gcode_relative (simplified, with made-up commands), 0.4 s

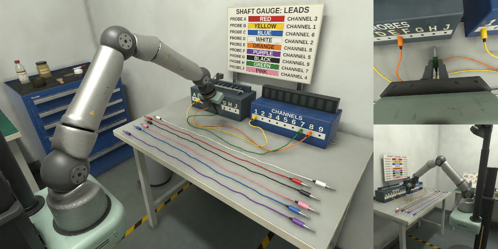R 724 20 82, 50 0 -87, 0 -100 0, 13. Base. Camera -68 -597 557, 60 64 -47, 70 -71 -7

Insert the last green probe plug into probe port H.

G91 G1 X27.4 Y0.3 Z-15.8 A-0.1 B-0.2 C0.0 S0.0
